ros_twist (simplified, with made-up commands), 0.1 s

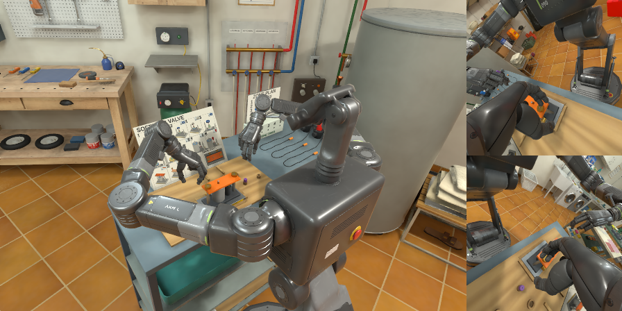R 450 -153 208, 0 0 -100, -37 93 0, 40, tips 15 19 124, 24 74 125, 6 74 125, -10 40 66, -22 39 60. L 447 143 209, 0 0 -100, 57 82 0, 40, tips 15 -19 124, 24 -74 125, 7 -75 125, -10 -41 66, -21 -39 60. Base. Camera -308 538 908, 65 -51 -57, -60 -80 3

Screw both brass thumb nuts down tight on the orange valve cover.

finished: true
